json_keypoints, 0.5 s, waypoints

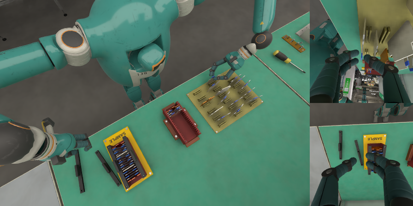R 342 -389 236, 0 0 -100, 0 100 0, 21, tips 0 -20 145, 12 18 147, -12 18 147. L 321 289 74, -10 -64 -76, 99 -9 -5, 11, tips 0 15 145, 12 -13 146, -12 -14 146. Base. Camera 500 -175 713, -32 17 -93, 53 85 -3
{"right": {"points": [342.1, -389.2, 355.8, 341.6, -409.9, 235.8, 341.7, -368.6, 235.8], "thumb": [0.0, -20.0, 145.4], "index": [11.5, 18.4, 146.7], "middle": [-11.5, 18.4, 146.7]}, "left": {"points": [332.1, 365.7, 165.1, 336.0, 287.2, 73.0, 305.0, 290.0, 74.6], "thumb": [0.0, 14.5, 145.1], "index": [11.5, -13.5, 146.2], "middle": [-11.5, -13.9, 146.5]}, "base": [0.0, 0.0, 0.000]}

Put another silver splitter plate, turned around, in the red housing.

{"right": {"points": [341.9, -389.2, 355.9, 341.4, -410.0, 235.9, 341.5, -368.5, 235.9], "thumb": [0.0, -19.9, 145.0], "index": [11.5, 19.0, 146.2], "middle": [-11.5, 19.0, 146.2]}, "left": {"points": [332.3, 365.4, 158.9, 332.7, 287.5, 66.9, 309.1, 289.5, 68.2], "thumb": [0.0, 10.5, 145.1], "index": [11.5, -9.5, 146.1], "middle": [-11.5, -8.9, 146.5]}, "base": [-0.1, 0.0, 0.000]}
